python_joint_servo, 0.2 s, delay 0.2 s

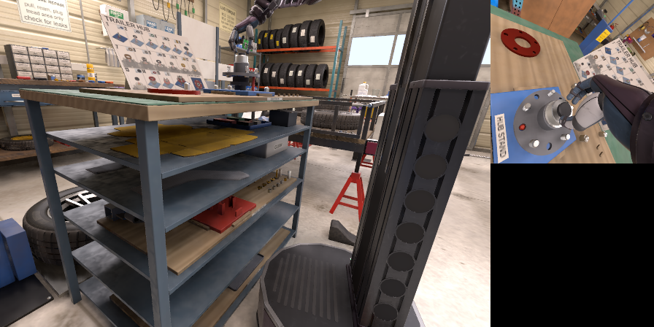R joints 79 64 -106 125 38 -47 57, 439 -169 1028, 0 -1 -100, 91 41 0, 32, tips 13 17 104, 20 61 105, 6 61 105, -8 34 55, -18 33 50. Torso joints 823. Base. Camera 131 707 891, 28 -91 -30, -95 -31 5
arm.servo_j([1.385, 1.115, -1.856, 2.179, 0.665, -0.823, 1.002])
arm.gripper.move(0.032)
arm.move_thumb(0.013, 0.017, 0.104)
arm.move_index(0.020, 0.061, 0.105)
arm.move_middle(0.006, 0.061, 0.105)
arm.move_ring(-0.008, 0.034, 0.055)
arm.move_little(-0.018, 0.033, 0.050)
torso.move(0.823)
base.move(0.000, 0.000, 0.000)

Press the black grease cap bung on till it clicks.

arm.servo_j([1.362, 1.108, -1.857, 2.165, 0.640, -0.810, 1.011])
arm.gripper.move(0.008)
arm.move_thumb(0.013, 0.028, 0.102)
arm.move_index(0.020, 0.053, 0.104)
arm.move_middle(0.005, 0.054, 0.104)
arm.move_ring(-0.008, 0.034, 0.053)
arm.move_little(-0.018, 0.033, 0.048)
